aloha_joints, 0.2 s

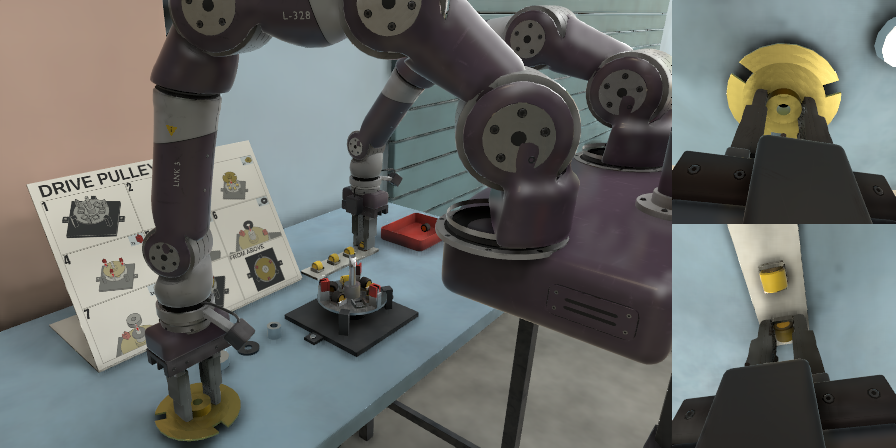R joints 0 66 20 58 0 36 -90, 558 -187 865, 0 0 -100, 100 0 0, 20. L joints 32 47 32 92 0 10 -32, 368 377 868, -1 0 -100, 0 -100 0, 34. Torso joints 823. Base. Camera -162 676 1344, 64 -68 -36, -73 -68 0
[0.552, 0.815, 0.550, 1.602, 0.004, 0.180, -0.552, 0.36, -0.002, 1.151, 0.342, 1.017, 0.003, 0.628, -1.575, 0.21, 0.823, 0.000, 0.000, 0.000]

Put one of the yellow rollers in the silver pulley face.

[0.554, 0.811, 0.552, 1.607, 0.007, 0.177, -0.557, 0.00, -0.002, 1.099, 0.344, 1.050, 0.002, 0.645, -1.575, 0.18, 0.823, 0.000, 0.000, 0.000]
